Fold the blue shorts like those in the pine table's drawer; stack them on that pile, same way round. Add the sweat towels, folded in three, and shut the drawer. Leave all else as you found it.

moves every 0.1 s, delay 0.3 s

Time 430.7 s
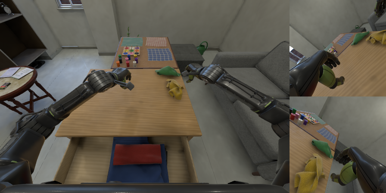C550 R566611381498595531501469595045t515517624i521577625m504577625r488577622l473579609e614576282 L475601361509594533474534410040t515481624i521426625m504425625r488425622l472424609e401592289 E500550

R506519506493499503500
R505515506495499503500
R504511504496499502500
R503507502497499501500
R501503501
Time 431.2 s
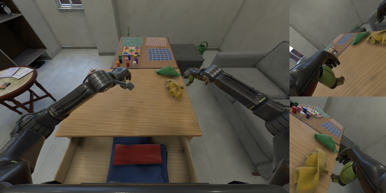C550 R570623384491598517500483598045t515517624i521577625m504577625r488577622l473580609e611578285 L475601361509594533474534410040t515481624i521426625m504425625r488425622l472424609e401592289 E500550

hold
hold
hold
R499501499
R499504499
R499505500
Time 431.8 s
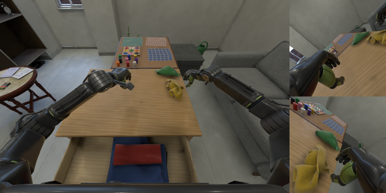C550 R571626386490599514500486599045t515517624i521577625m504577625r488577622l473580609e610578286 L475601361509594533474534410040t515481624i521426625m504425625r488425622l472424609e401592289 E500550

R500504500
R499504499
R498504499
R498504500
R499504500
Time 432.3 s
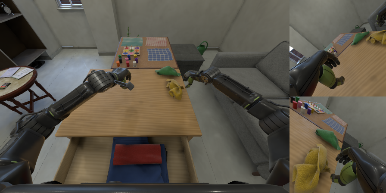C550 R571629386490599514500486599045t515517624i521577625m504577625r488577622l473580609e610579286 L475601361509594533474534410040t515481624i521426625m504425625r488425622l472424609e401592289 E500550

R499505499
R499505499
R498504499
R498504499
R499504499
